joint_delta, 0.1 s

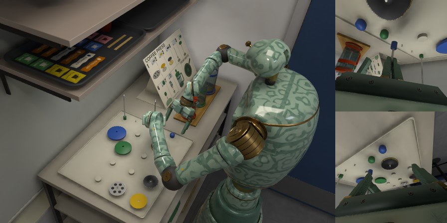R joints 84 30 -103 113 80 -57 34, 411 -1 113, 16 47 -87, -95 32 -1, 110. L joints 44 25 -50 96 76 -69 3, 516 19 105, 32 -63 -71, 90 44 1, 5. Torso joints 393. Base. Camera 5 1010 1165, 30 -68 -66, -89 -46 6

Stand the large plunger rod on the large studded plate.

R501500500501500499501500 L431570519619450501573496 B500500500
